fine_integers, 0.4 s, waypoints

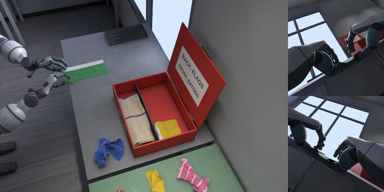R 727 -39 18, 81 31 -50, 46 18 87, 21, tips 22 38 153, 30 80 154, 6 79 154. L 729 69 19, 80 -33 -50, -46 20 -87, 11, tips 22 -45 151, 30 -74 153, 6 -78 153. Base. Camera 844 -1278 1254, 21 59 -78, 94 -33 0
72742,-3859,1846,13081,19099,11064,2121,2168,3783,15305,2964,7985,15436,574,7902,15447,72947,6945,1852,-12874,19290,-11084,1058,2229,-4462,15082,2985,-7357,15285,588,-7762,15341,0,0,0

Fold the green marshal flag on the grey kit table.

72670,-3768,1785,13087,19097,11074,2271,2164,3787,15347,2964,7866,15484,573,7894,15427,72887,6898,1807,-12869,19291,-11078,2279,2092,-3694,15293,2985,-7905,15443,589,-7987,15463,-20,6,0
